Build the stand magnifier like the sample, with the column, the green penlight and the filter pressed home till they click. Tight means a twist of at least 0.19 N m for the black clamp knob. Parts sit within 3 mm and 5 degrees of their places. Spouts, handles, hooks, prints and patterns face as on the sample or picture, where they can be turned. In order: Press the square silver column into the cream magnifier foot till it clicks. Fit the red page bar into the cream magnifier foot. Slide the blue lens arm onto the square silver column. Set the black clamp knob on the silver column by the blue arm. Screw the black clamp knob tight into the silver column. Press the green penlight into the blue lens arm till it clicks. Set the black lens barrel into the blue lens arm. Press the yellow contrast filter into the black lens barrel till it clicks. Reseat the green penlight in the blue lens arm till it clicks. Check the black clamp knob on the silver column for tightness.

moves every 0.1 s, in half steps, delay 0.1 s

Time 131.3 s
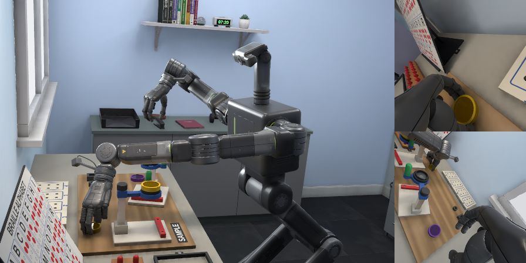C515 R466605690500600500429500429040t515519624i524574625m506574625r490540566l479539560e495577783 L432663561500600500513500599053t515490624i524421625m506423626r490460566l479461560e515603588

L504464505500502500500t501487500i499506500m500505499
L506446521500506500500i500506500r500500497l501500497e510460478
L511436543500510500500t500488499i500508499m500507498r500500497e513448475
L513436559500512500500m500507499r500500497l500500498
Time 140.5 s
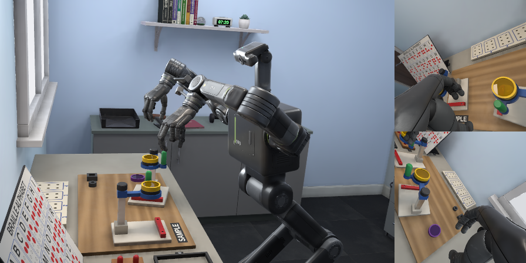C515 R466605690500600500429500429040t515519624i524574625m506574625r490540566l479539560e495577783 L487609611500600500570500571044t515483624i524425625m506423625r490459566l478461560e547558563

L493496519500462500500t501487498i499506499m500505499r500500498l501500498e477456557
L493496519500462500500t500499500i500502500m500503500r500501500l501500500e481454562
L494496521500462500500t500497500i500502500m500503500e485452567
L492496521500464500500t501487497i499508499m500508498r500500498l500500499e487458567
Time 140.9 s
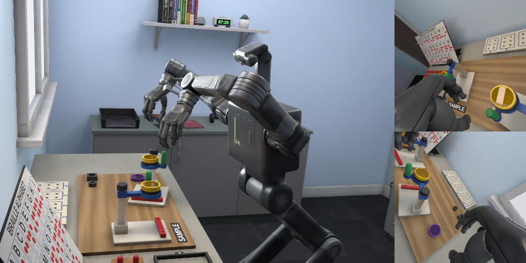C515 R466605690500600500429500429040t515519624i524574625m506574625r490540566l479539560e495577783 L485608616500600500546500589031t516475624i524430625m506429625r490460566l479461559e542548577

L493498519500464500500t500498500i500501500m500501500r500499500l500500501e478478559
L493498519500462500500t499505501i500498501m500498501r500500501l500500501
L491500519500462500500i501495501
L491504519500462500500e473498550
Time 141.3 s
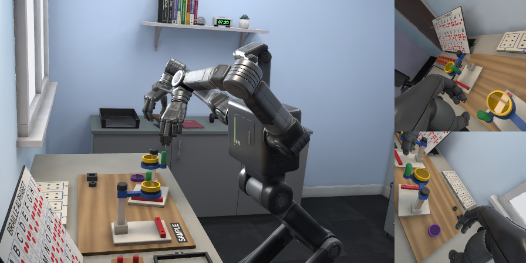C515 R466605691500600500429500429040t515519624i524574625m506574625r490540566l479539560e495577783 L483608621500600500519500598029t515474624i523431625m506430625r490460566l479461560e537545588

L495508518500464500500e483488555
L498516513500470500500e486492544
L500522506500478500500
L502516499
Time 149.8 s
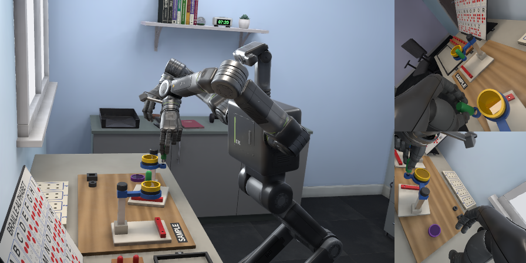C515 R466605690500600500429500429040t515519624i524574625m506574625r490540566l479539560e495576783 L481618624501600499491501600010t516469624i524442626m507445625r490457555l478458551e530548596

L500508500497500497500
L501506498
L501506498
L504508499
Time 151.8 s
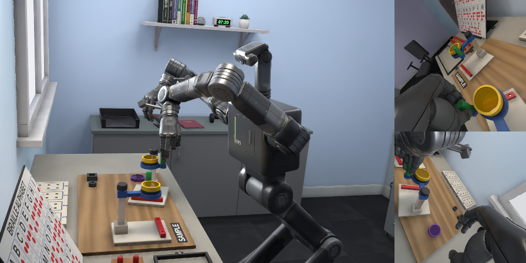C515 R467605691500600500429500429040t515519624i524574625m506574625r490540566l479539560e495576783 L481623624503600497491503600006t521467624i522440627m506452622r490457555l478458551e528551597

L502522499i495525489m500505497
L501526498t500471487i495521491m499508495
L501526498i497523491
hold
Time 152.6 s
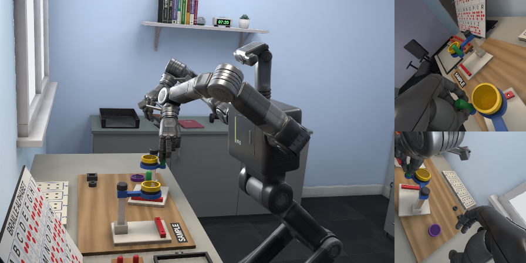C515 R467605691500600500429500429040t515519624i524574625m506574625r490540566l479539560e495576783 L481624625501600497491503600001t519464622i527439627m505457618r490457555l478458551e528551597

L507498496t499479492i494520493m500499501
L508496498t498480492i494519493m500499501
L508498500499500498500t498481493
L510498499t498482493m500500499
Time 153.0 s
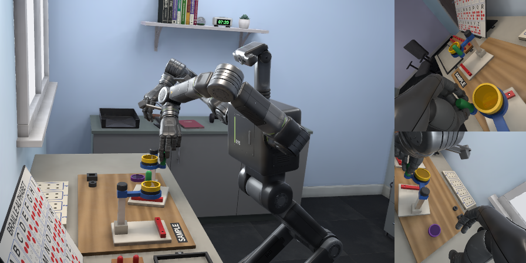C515 R466605690500600500429500429040t515519624i524574625m506574625r490540566l479539560e495576783 L481624624502600497491503600002t519464622i526438627m505455620r490457555l478458551e528551597

hold
L506498498t498483493i495519493
L503500495t498483494
L503500495
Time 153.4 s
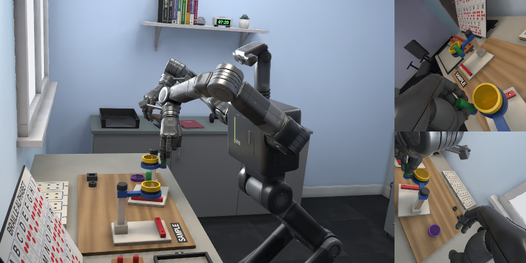C515 R466605690500600500429500429040t515519624i524574625m506574625r490540566l479539560e495576783 L482624625502600497491503600002t519464622i526437627m505455620r490457555l478458551e528551597

L503498495
hold
hold
L506502498
L508504500
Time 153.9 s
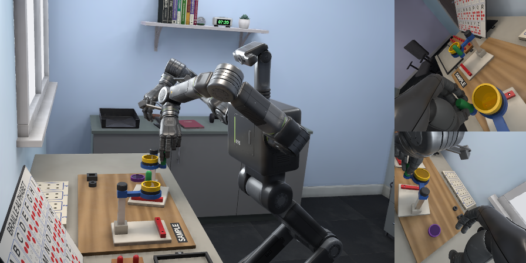C515 R466605691500600500429500429040t515519624i524574625m506574625r490540566l479539560e495576783 L482624625502600497491503600003t519464623i525438627m505455620r490457555l478458551e528551597

L509506502t499484494
L509506502
hold
L508506500t498484494
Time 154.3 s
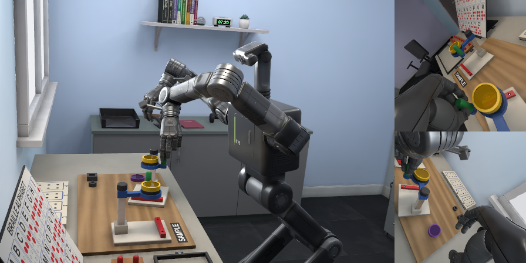C515 R466605690500600500429500429040t515519624i524574625m506574625r490540566l479539560e495576783 L482624625502600497491503600002t519463623i525437627m505455620r490457555l478458551e528551597

L506506498
L503506497
hold
hold
hold
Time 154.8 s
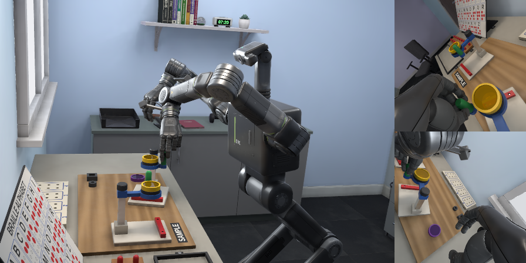C515 R466605691500600500429500429040t515519624i524574625m506574625r490540566l479539560e495576783 L482624625502600497491504600002t519464623i525437627m505455620r490457555l478458551e528551597

Rt500498500i500502500m500502500 L503502497t499492497i498510497
L503498497t501500500i500501500
Rm500502500 Lt500501500i500499500m500499500
L504498499t499501500i499499500m500498500
L504496499t499502500i499498500m500497501
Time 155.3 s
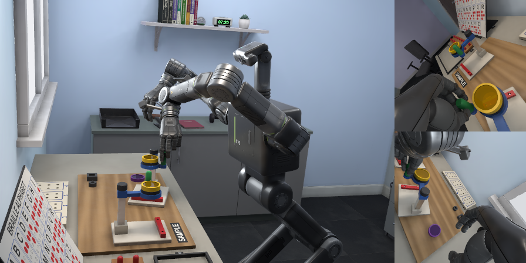C515 R466605690500600500429500429044t514517624i524576625m506576625r490540566l479539560e495576783 L482624625503600497491503600006t520466623i526435628m505455619r490457555l478458551e528551597

L504490499t499502500i499498500m500496501
L503476497t498509500i499492498m501482503r500502504l500501503
L501464498500502500500t497515501i499490498m501477504
L505460496500510500500i499492498m501480504r500502507l501502506
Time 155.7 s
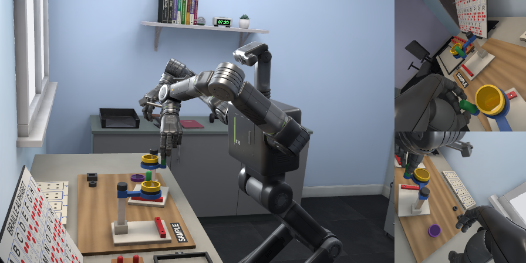C515 R466605690500600500429500429044t514517624i524576625m506576625r490540566l479539560e495576783 L482619624503600497492504600027t518474623i524428626m506438623r490459559l478459553e529549597

L509462495500522500500t498506501i499497499m500489502
L514470490500530500500m500495501r500500504l500500503
R503498495500498500500 L517478487502534499500i500501500r500500502l500500502e531480472
R505500474500488500500 L520484484502534501500t499500500r500500502
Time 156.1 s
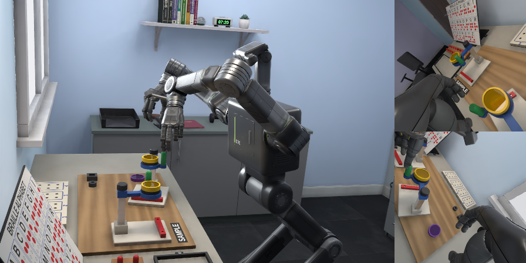C515 R466605690500600500429500429044t514517624i524576625m506576625r490540566l479539560e495576783 L484613623502600497512503599040t516481624i524425625m506427625r490459564l478460558e535545592

R506504452500476500500 L520486484501536502500m500499500
R507506439500468500500 L520488482500536500500r500500501l501500501
R507506433500464500500 L521488481502534499500
R506506431500462500500 L521490481502534499500r500500501
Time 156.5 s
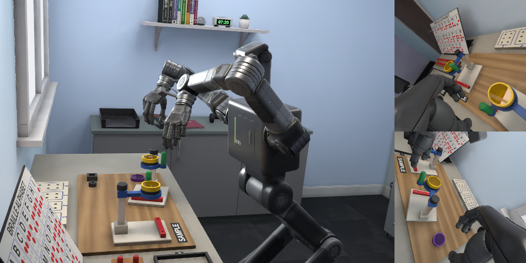C515 R468606678500600500447500415044t514517624i524576625m506576625r490540566l479539560e489571775 L488610619501600497538502592040t515481624i524426625m506426625r490459565l479461559e543543582

R506506431498464501500e470476455 L521490481500534500500
R507508433498464501500 L522492483500534500500
R510508434501464502500 L524492482502534499500
R509510433500464500500 L523492480502536499500
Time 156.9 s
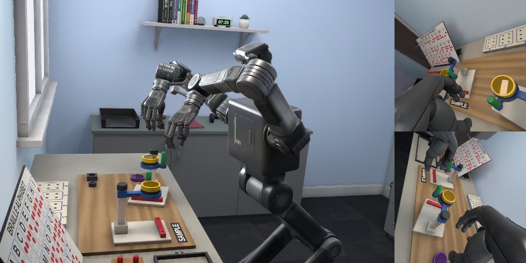C515 R469608664500600501473500404044t514517624i524576625m506576625r490540566l479539560e482567764 L493609615501600497561502579040t515481624i524426625m506426625r490459566l479461560e551545572

R507510433498464501500 L521492481501536502500
R508516435498464501500 L521492481502534501500e547516455
R509520439500466500500 L523492480502534499500e549518456
R506528457500472500500 L523492480500534500500
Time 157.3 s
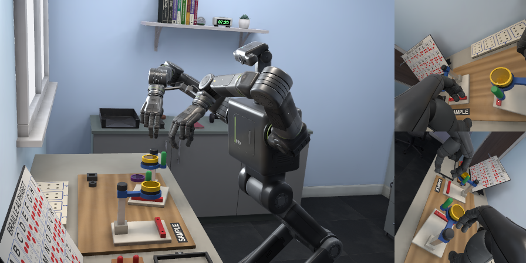C515 R470612649500600500500500400044t514517624i524576625m506576625r490540566l479539560e474567750 L497607611500600498580501560040t515481624i524426625m506426625r490459566l479461560e561548562

R503532474498480501500e484514475 L522492483500534500500
R503522491498490501500 L523492485502534499500
L523492485502534499500
R502498501 L522492483500536500500
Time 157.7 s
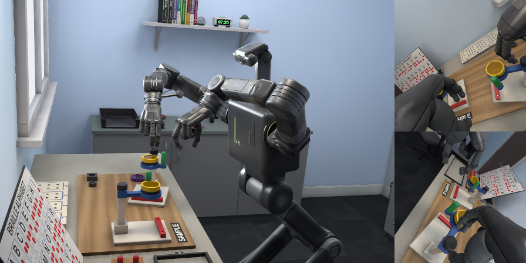C515 R471617646500600500509500400044t514517624i524576625m506576625r490540566l479539560e472569747 L502606607499600499593501537040t515481624i524426625m506426625r490459566l479461560e572555552

L521492481499536498500
L521492481501536498500
L520494484502532499500
L514496492500520500500
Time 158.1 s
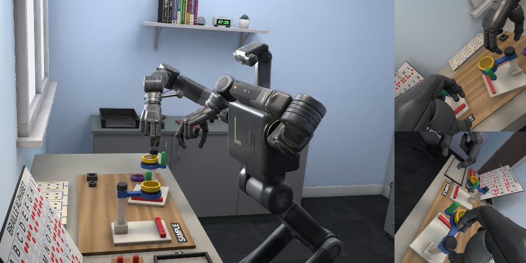C515 R470617646500600500509500400044t514517624i524576625m506576625r490540566l479539560e472569747 L506605603500600500599500512040t515481624i524426625m506426625r490459566l479461560e581564546

L506496498
hold
hold
hold
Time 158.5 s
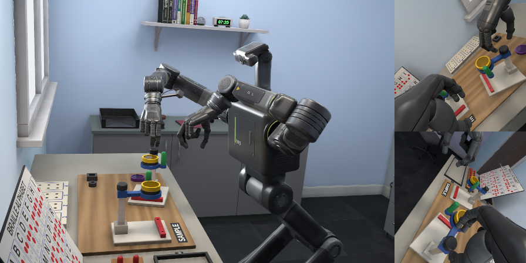C515 R470617646500600500509500400044t514517624i524576625m506576625r490540566l479539560e472569747 L506604603500600500600500508040t515481624i524426625m506426625r490459566l479461560e582565545

hold
L502500501
R501498502 L503500503
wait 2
L501498502
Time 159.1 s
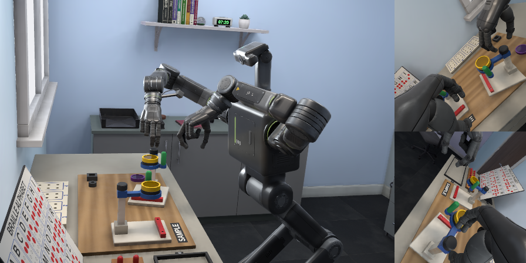C515 R470617646500600500509500400044t514517624i524576625m506576625r490540566l479539560e472569747 L507605603500600500600500509040t515481624i524426625m506426625r490459566l479461560e582565545

hold
R502506501t501501500
R501522502t501506500i500498500m500497500r500500499l500500499
R499532502t500502500m500498500r499500500l500500499
R499534502t500503500
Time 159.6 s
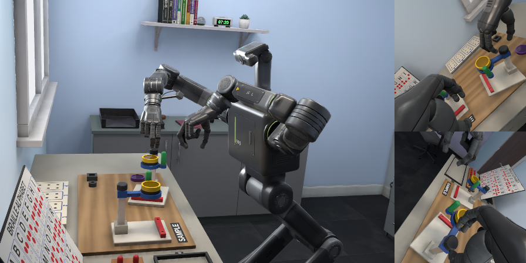C515 R470620646499600500509500400040t515520624i524575625m506575625r490540566l479539559e471571747 L506605603500600500600500509040t515481624i524426625m506426625r490459566l479461560e582565545

R501524502t501509499i500495500m500495499r500500498l500501498
R502510501t500501500i500499500m500499500r501500500l500500501
Rt500506499i500497499m500496499r500500499l500500499
Rt499495501i500502501m500502501r500500501l500500501
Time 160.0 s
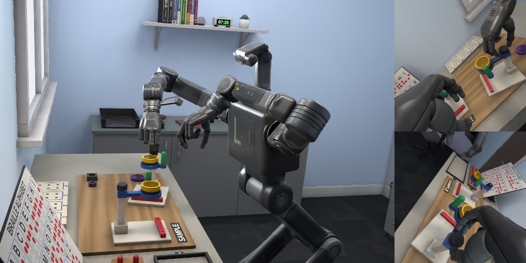C515 R470625646500600500509500400032t515525624i524572625m506572625r490540565l479539559e471573747 L506605603500600500600500509040t515481624i524426625m506426625r490459566l479461560e582565545

Ri500502501
Rt500502501i500497501m500496501
Ri500494500m500495500
R501500502t500506500i500493500m500494500
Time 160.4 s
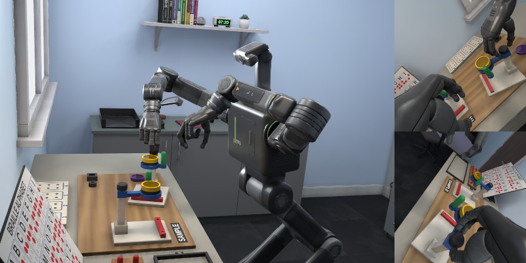C515 R470624646500600500509500400029t515525625i524569626m506569626r490540566l478539559e471573747 L506605603500600500600500509040t515481624i524426625m506426625r490459566l479461560e582565545

Rt500505500i500493500m500494500
Rt500500499i500493500m500494500
Rt500502499i500497499m500499499
Rt501512497i499494498m500496498r500500499l501500499
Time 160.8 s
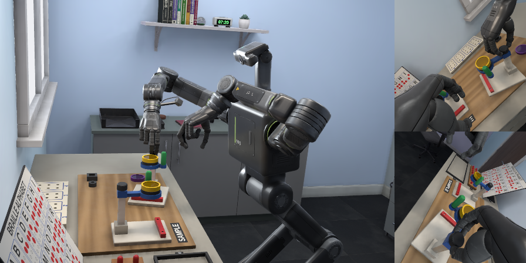C515 R470625646500600500509500400024t515526624i524565626m506565626r490540566l478539559e471573747 L506605603500600500600500509040t515481624i524426625m506426625r490459566l479461560e582565545

R501498502t502522494i498490496m500492496r500500497l501500497
Rt502527491i498487496m499488495
Rr500500497l501500497
Ri498486495r500500497
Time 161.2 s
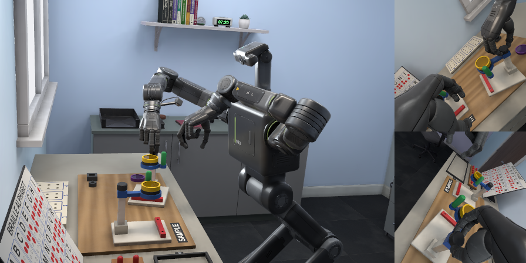C515 R470625646500600500509500400021t515529624i524565626m505564625r490540563l479539556e471573747 L506605603500600500600500509040t515481624i524426625m506426625r490459566l479461560e582565545

Rl500500498
R502498499500508500500r500500497l500500498
R502500499500522500500
R501500502500532500500r500501497l500501498e511474503
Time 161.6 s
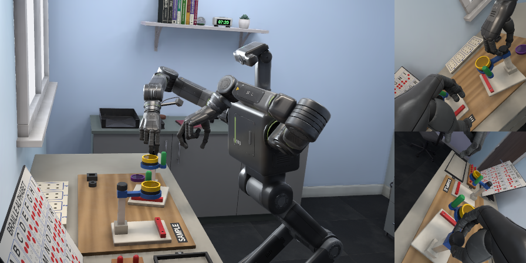C515 R470625646500600500501500400021t514528624i524564625m505564625r490540559l479539554e471572748 L506605603500600500600500509040t515481624i524426625m506426625r490459566l479461560e582565545

R501500502500536500500
R500500500500536500500
R498500501500536500500t508525491i497488496m500487495r499501499l500501499
R498500501500536500500e512468490
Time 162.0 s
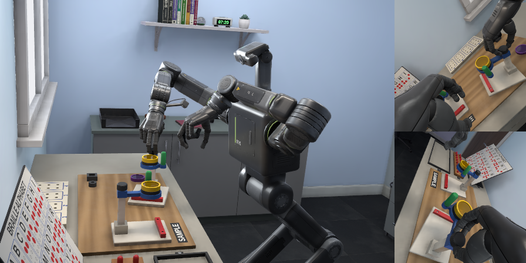C515 R470625646500600500476500403020t509529624i525563625m506565625r490541557l479541552e474566747 L507605603500600500600500509040t515481624i524426625m506426625r490459566l479461560e582565545

R496500501500538500500t512526492r500501499l500501499
R496500501500532500500
R501498502500496500500t515526491r500501499
hold
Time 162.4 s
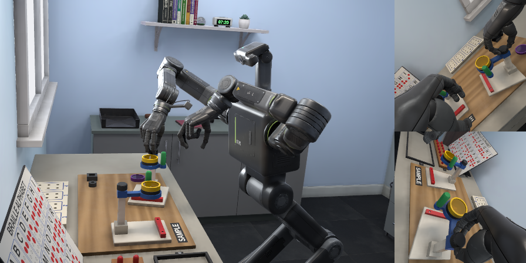C515 R471625646500600500463500407021t507529624i524562625m506566625r490542556l478542551e475562746 L507605603500600500600500509040t515481624i524426625m506426625r490459566l479461560e582565545

Rt517527490r499501499
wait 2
R500500500t513522493i498490497m499489495
Rt505508498i499496499m500496498
Rt500499500i500501500m500501500
Rm500501500
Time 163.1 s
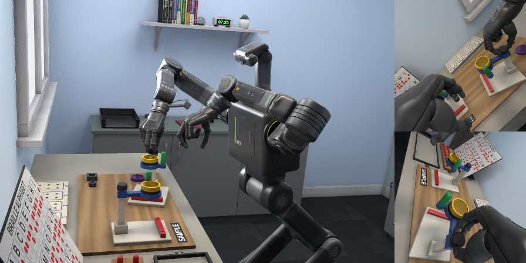C515 R470625646500600499465499406022t509528624i525564625m506566625r489543556l478542551e475563746 L507605603500600500600500509040t515481624i524426625m506426625r490459566l479461560e582565545

R501496502t501499500i500502500m500502500
R502490501t501498500i500502500m500502500
R502478501t502495500i500505500m500505500r500499501l500500501
R502464506500502500500t504490500i499510500m500509500r500499504l501498503
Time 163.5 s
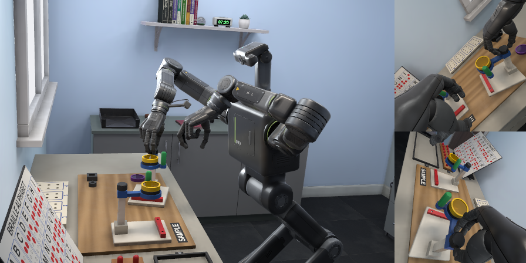C515 R470624646500600500465500406027t509525624i525566625m506569625r489543556l478542551e475562747 L506605603500600500600500509040t515481624i524426625m506426625r490459566l479461560e582565545

R503452522500514500500t504487500i499515500m500514500l501497504
R503446543500526500500t504488500i499513500m500512500r500499506l501498505e532474538
R504448561500530500500i500508500l500499504
R503454572500532500500r500499505l500500503
